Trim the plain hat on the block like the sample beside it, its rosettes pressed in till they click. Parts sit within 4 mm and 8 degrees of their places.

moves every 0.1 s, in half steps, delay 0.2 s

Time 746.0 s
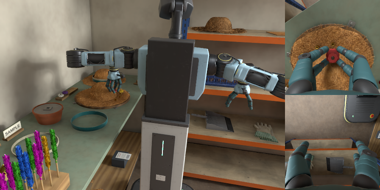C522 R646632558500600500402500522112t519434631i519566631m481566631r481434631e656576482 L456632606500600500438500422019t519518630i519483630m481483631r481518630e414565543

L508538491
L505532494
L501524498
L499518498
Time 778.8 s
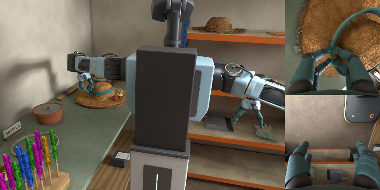C522 R635632504500600500402500521112t519434631i519566631m481566631r481434631e646575428 L411636610525596515581471550000t518506631i519490631m481491631r481508631e419569530

L486536490513502481500
L489524493t500498499i500504498m500503499r500497498
Lt500499500i500500499m500500499r500499500
Lt500502500i500498500m500498500r500502500
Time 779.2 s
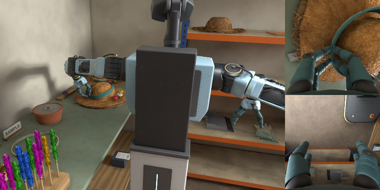C522 R635632504500600500402500521112t519434631i519566631m481566631r481434631e646575428 L409643609537590522578457546000t518506631i519490631m481491631r481508631e420573530

Lt500504500i500496500m500496500r500504500
Lt500510499i500492500m500492500r500508500
Li500493500m500494500
Lt500506500i500498500m500497500r500504500
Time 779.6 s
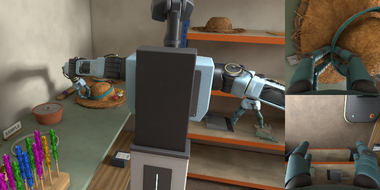C522 R635632504500600500402500521112t519434631i519566631m481566631r481434631e646575428 L408644609538590523577456546005t518509631i519487631m481489631r481510631e420574530

hold
L501490498499500502500
L501476498497498505500t500499500
L499460496493498511500
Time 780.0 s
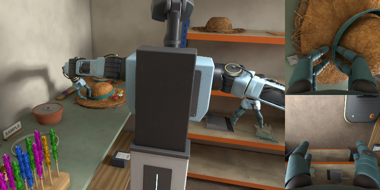C522 R635632504500600500402500521112t519434631i519566631m481566631r481434631e646575428 L408644609538590523577456546017t518516631i519484631m481484631r481516631e420574530

L496452493490496516500
L489456491491496517500
L481468485492496515500
L481482485493498511500
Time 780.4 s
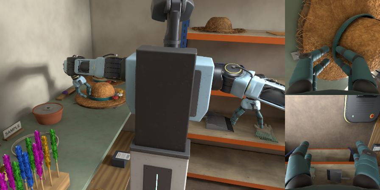C522 R635632504500600500402500521112t519434631i519566631m481566631r481434631e646575428 L408638608532593520579462548015t518515631i519484631m481485631r481516631e417570528

L486492488
hold
hold
hold
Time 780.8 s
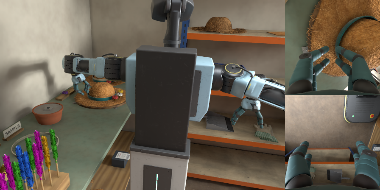C522 R635632504500600500402500521112t519434631i519566631m481566631r481434631e646575428 L405635606526595516580469551015t518515631i519484631m481485631r481516631e416568527

L498480494501506502500t500503500i500498500m500497500r500502500
L497460489501514504500
L492438475501528504500
L487426458502538506500m500499500
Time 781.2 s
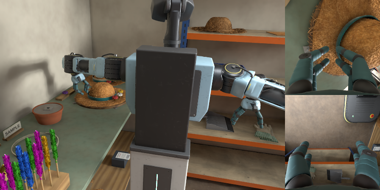C522 R635632504500600500402500521112t519434631i519566631m481566631r481434631e646575428 L404633606526595516582470548018t518517631i519483631m481483631r481517631e416567526

L478432434502544506500r500501500
L471446411502548506500
L464468390500548506500
L458484377500550506500
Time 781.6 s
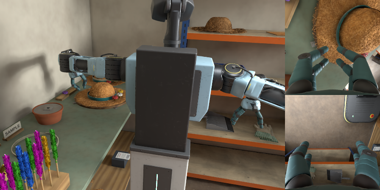C522 R635632504500600500402500521112t519434631i519566631m481566631r481434631e646575428 L401623597526596511592472529020t518518631i519482631m481482631r481518631e411564518

L456494369500550506500e467492397
Re498510501 L456498367500550506500e474498395
L457498365500550506500e481502395
L459500364500550506500
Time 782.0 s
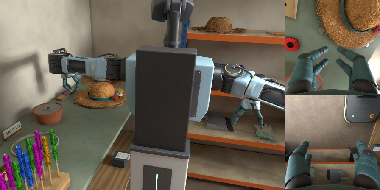C522 R635632504500600500402500521112t519434631i519566631m481566631r481434631e646576428 L394621577523597505597477502020t518518631i519482631m481482631r481518631e405562502

L459502364500550506500
L457502365500550506500
L455500365500550506500
L454500363500550506500
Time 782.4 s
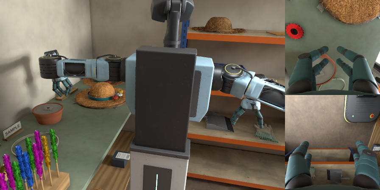C522 R635632504500600500402500521112t519434631i519566631m481566631r481434631e645577428 L387621556520598500595481475020t518518631i519482631m481482631r481518631e403562484

L454498363500550506500e517498405
L457498365500550506500
L457500365498550507500
L457500367498550509500
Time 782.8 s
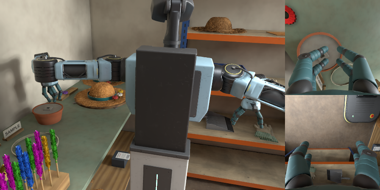C522 R635632504500600500402500521112t519434631i519566631m481566631r481434631e645577428 L379621534515599496585485450020t518518631i519482631m481482631r481518631e406561469

L457502367498550509500
L457508371500548506500
L462526380500542506500e535506435
L466548393499534504500
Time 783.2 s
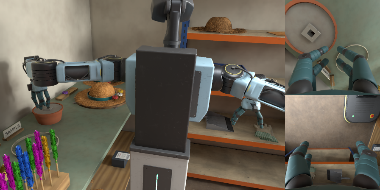C522 R635632504500600500402500521112t519434631i519566631m481566631r481434631e645577428 L372622513509599493569488428020t518518631i519482631m481482631r481518631e411559455

L472572414499522504500
L479582437499512502500
L485574458
L492556475
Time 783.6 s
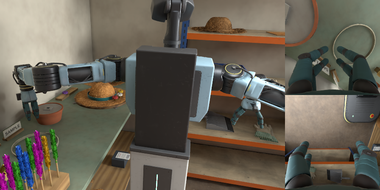C522 R635632504500600500402500521112t519434631i519566631m481566631r481434631e645577428 L367631498506599492558490419020t518518631i519482631m481482631r481518631e415562448

L496532487
hold
hold
hold
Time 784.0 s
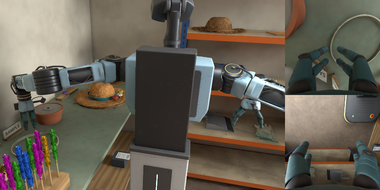C522 R635632504500600500402500521112t519434631i519566631m481566631r481434631e645577428 L366638494506599492557490418020t518518631i519482631m481482631r481518631e416564448

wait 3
L501500502
hold
hold
L502518501505500503500t500497499i500503499m500504499r500496499
L502534501508500506500t500496499i500505499m500506498r500494498e506506492
L504548499511500507500t500498499i500502499m500503499r500497499e507500489
Re502496499 L502550499510500505500t500497499i500504499m500504499r500496499e501490498
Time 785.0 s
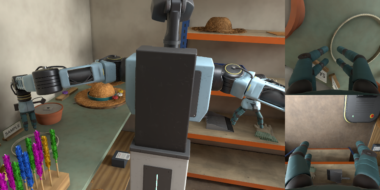C522 R635632504500600500402500521112t519434631i519566631m481566631r481434631e645576428 L366640495505600493557491418018t518517631i519483630m481483631r481517631e416565447

L502544499507500504500t500501501i500499501m500498501r500502501e497486503
L500534500e493490511
L502524499
hold
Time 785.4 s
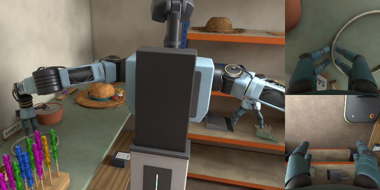C522 R635632504500600500402500521112t519434631i519566631m481566631r481434631e646576428 L366648495502600498557497418013t518515631i519486630m481486630r481514630e416563448

hold
Lt500494499i500504500m500504500r500496500
Lt500494499
L500502500t500495500r500495500
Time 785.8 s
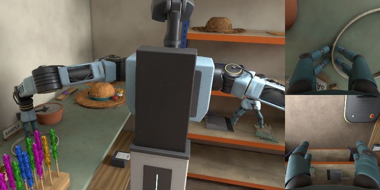C522 R635632504500600500402500521112t519434631i519566631m481566631r481434631e646576428 L366650495502600498557498418016t518516631i519485631m481484631r481516631e415563448

Lt500496500i500504500m500504500r500495500
Lt500496500i500504500m500504500r500495500
Lt500495500i500504500m500504500r500495500
Lt500496500i500504500m500504500r500495500
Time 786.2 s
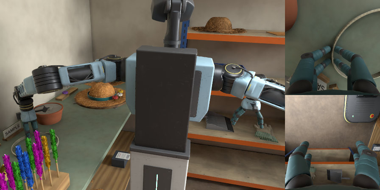C522 R635632504500600500402500521112t519434631i519566631m481566631r481434631e646576428 L366650495502600498557498418005t518510631i519489631m481489631r481510631e415563448

Lt501500500i500501500m500501500r500499500
Lt500498499i500505498m500505498r500495498
Lt500498498
hold
Re500502500 L500490500498500499500e494482508
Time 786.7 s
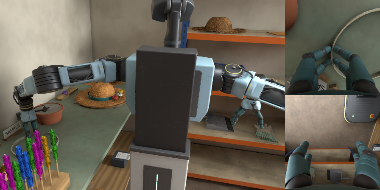C522 R635632504500600500402500521112t519434631i519566631m481566631r481434631e646576428 L366650495502600498557498418001t519508631i519490631m481491631r481508631e415563448

L500474500494500495500r500496498e493464512
L501454502492500494500
L501442502489500493500
L501448502490500495500
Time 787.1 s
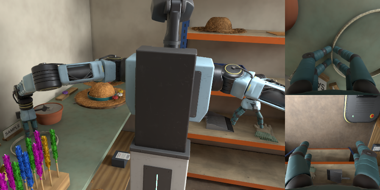C522 R635632504500600500402500521112t519434631i519566631m481566631r481434631e646576428 L366646495503600496557495418001t519508630i519490631m481491631r481508631e415559449

L501460502492500494500
L501476502
hold
hold
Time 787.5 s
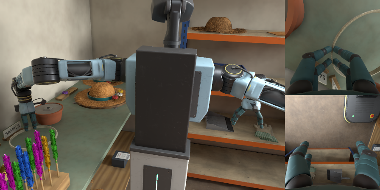C522 R635632504500600500402500521112t519434631i519566631m481566631r481434631e646576428 L366639495506599492557490419001t519508630i519490631m481491631r481508631e414556451

hold
hold
L504482505500494500500
L506462513500486500500
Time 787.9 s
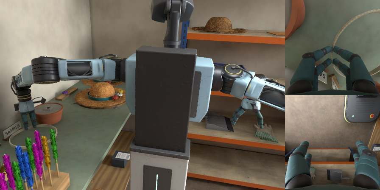C522 R635632504500600500402500521112t519434631i519566631m481566631r481434631e646576428 L366639495507599491557489419001t519508630i519490631m481491631r481508631e414555451

L512432526500474500500
L519412540500462500500
L526410559500456500500
L533422576500452500500
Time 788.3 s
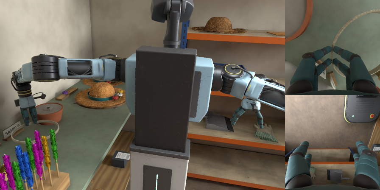C522 R635632504500600500402500521112t519434631i519566631m481566631r481434631e646576428 L367630498507599492566489426001t519508630i519491631m481491631r481508631e414552451

L541448594500452500500
L548468609500450500500
L552486618500450500500
L556494623502450499500e470506561
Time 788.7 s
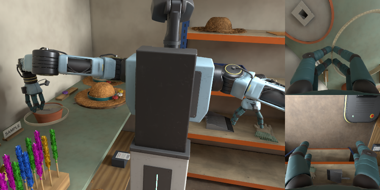C522 R635632504500600500402500521112t519434631i519566631m481566631r481434631e646576428 L373620512509599494584489446001t519508630i519491631m481491631r481508631e413548455

L557498625502450499500e470510568
L557500627502450499500e471516571
L557500627502450499500
L557500627502450499500
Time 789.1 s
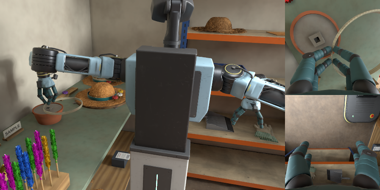C522 R635632504500600500402500521112t519434631i519566631m481566631r481434631e646576428 L382619532510599496595489471001t519508630i519491631m481491631r481508631e408549466

L557500625502450499500
L557500625500452500500
L557500625500450500500
L557500625502450499500
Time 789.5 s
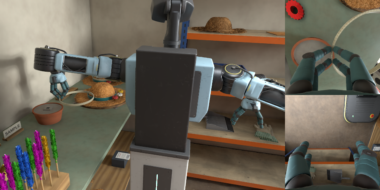C522 R635632504500600500402500521112t519434631i519566631m481566631r481434631e646576428 L391619552511599499599489498001t519508630i519491631m481491631r481508631e404552480

L557500625502450501500
L557498625502450501500
L557498625502450501500
L557498625502450499500
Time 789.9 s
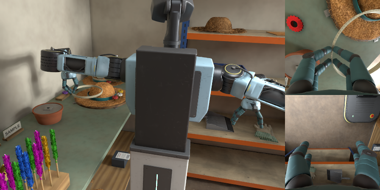C522 R635632504500600500402500521112t519434631i519566631m481566631r481434631e646576428 L400619573510599502596489526001t519508630i519491631m481491631r481508631e404557496

L557500625502450499500
L556500623501452502500
L550506610501454502500e550530602
L543516594501458502500
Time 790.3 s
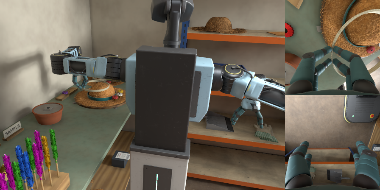C522 R635632504500600500402500521112t519434631i519566631m481566631r481434631e646576428 L409620594510599505585489551001t519508630i519491631m481491631r481508631e409565515

L528536565502468501500
L514554540
L503556518
L497548505
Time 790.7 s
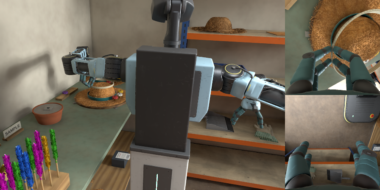C522 R635632504500600500402500521112t519434631i519566631m481566631r481434631e645576428 L415624606509599506574489567001t519508630i519491631m481491631r481508631e416569526

L496530499
hold
hold
hold
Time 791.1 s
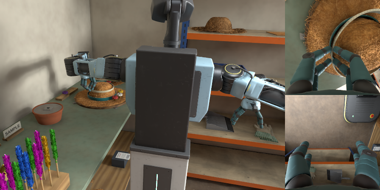C522 R635632504500600500402500521112t519434631i519566631m481566631r481434631e645576428 L414631607508599507573489567001t519508630i519491630m481491631r481508631e417571527

hold
hold
hold
L501498496
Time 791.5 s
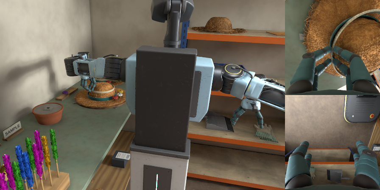C522 R635632504500600500402500521112t519434631i519566631m481566631r481434631e645576428 L414631607508599507573489567001t519508630i519491631m481491631r481508631e417571527

hold
hold
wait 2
L496512495503500497500
L491526492508498493500
